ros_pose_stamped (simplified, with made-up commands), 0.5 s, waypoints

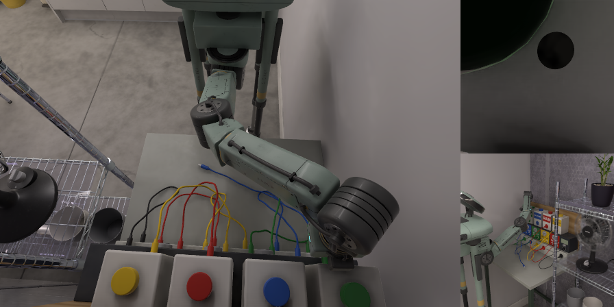R 809 237 262, 8 16 -98, 3 -99 -16, 20. Base. Camera 864 55 802, -45 -4 -89, -6 100 -2
pose: {position: {x: 0.8089, y: 0.2374, z: 0.2618}, orientation: {x: -0.996, y: -0.011, z: -0.040, w: 0.080}}
gripper: {position: 0.0195}
base: {forward: 0.0000, left: 0.0000, turn_left: 0.000}

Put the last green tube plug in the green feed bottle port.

pose: {position: {x: 0.7740, y: 0.2354, z: 0.2768}, orientation: {x: -0.996, y: 0.045, z: -0.043, w: 0.071}}
gripper: {position: 0.0223}
